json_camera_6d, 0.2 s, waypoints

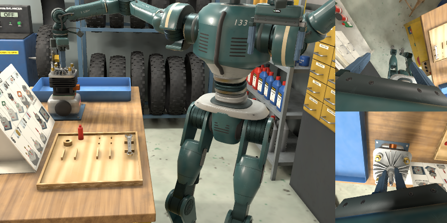R -469 -213 1565, -4 93 36, 44 34 -83, 20. L 277 -156 920, -3 93 36, -86 -21 46, 110. Base. Camera 617, 3 -93 -36
{"right": {"position": [-0.469, -0.213, 1.565], "rotation": [0.899, -0.127, 0.420, 0.437, 0.338, -0.834], "gripper": 0.020}, "left": {"position": [0.277, -0.156, 0.920], "rotation": [-0.506, 0.295, -0.810, -0.862, -0.210, 0.462], "gripper": 0.110}, "base": [0.000, 0.000, 0.000]}

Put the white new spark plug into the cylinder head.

{"right": {"position": [-0.467, -0.211, 1.565], "rotation": [0.896, 0.184, -0.404, -0.443, 0.315, -0.839], "gripper": 0.000}, "left": {"position": [0.277, -0.155, 0.920], "rotation": [-0.506, 0.295, -0.811, -0.862, -0.211, 0.461], "gripper": 0.110}, "base": [0.000, 0.000, 0.000]}
